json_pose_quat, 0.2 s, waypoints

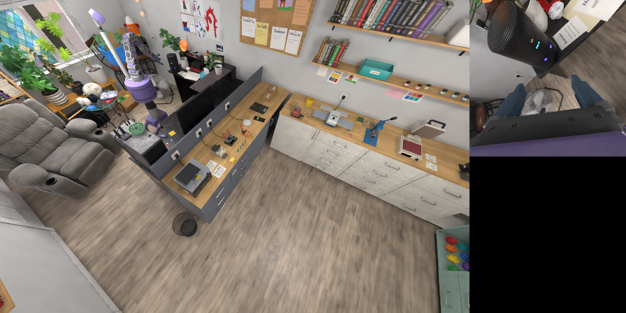R 592 144 257, 68 3 -74, -42 -81 -42, 90. Base. Camera -1144 -2249 1501, 49 28 -83, 50 -86 0
{"arm": {"position": [0.592, 0.144, 0.257], "rotation": [0.127, -0.887, 0.285, -0.341], "gripper": 0.090}, "base": [0.000, 0.000, 0.000]}

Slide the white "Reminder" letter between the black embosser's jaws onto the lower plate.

{"arm": {"position": [0.599, 0.136, 0.250], "rotation": [0.135, -0.881, 0.318, -0.324], "gripper": 0.061}}
